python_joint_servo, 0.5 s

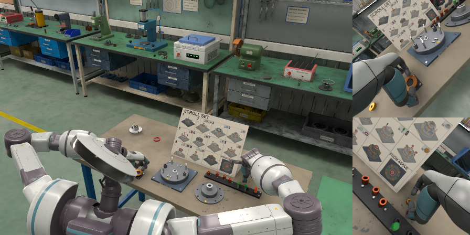R joints -16 109 41 106 74 -44 41, 760 -458 23, 2 0 -100, 100 1 2, 11, tips 24 36 134, 26 80 135, 8 54 93. L joints 136 59 -105 131 61 -55 52, 632 117 19, 2 -2 -100, -86 52 -2, 24, tips 25 -27 134, 26 -89 136, 8 -54 89. Torso joints 306. Base. Camera -525 -457 1104, 83 25 -50, 29 -96 0
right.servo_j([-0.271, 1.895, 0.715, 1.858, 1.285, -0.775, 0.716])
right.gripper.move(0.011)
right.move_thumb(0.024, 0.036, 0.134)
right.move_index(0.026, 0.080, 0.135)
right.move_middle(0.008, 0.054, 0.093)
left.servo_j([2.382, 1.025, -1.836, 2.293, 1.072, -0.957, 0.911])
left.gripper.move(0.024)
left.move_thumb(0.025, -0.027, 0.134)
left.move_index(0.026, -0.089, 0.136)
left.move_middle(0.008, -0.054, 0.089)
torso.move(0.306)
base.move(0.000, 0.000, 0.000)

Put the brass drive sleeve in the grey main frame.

right.move_index(0.026, 0.081, 0.135)
left.servo_j([2.391, 1.026, -1.827, 2.293, 1.091, -0.965, 0.903])
left.gripper.move(0.009)
left.move_thumb(0.026, -0.049, 0.126)
left.move_index(0.029, -0.068, 0.127)
left.move_middle(0.008, -0.054, 0.081)
